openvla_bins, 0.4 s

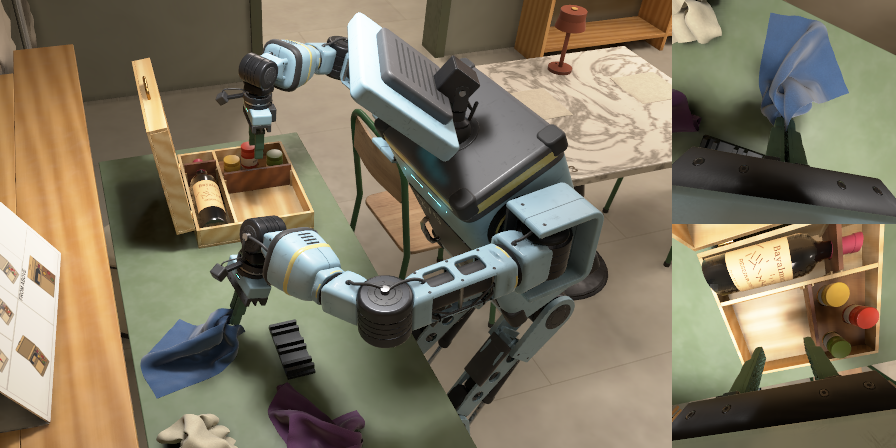R -201 -193 1849, -9 79 60, -30 -60 74, 54. L -210 192 1525, -33 83 45, -47 -56 68, 2. Base. Camera 1192, 3 -78 -62

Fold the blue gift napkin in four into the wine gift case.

115 168 79 125 123 135 125 134 135 121 127 155 150 4 128 128 128
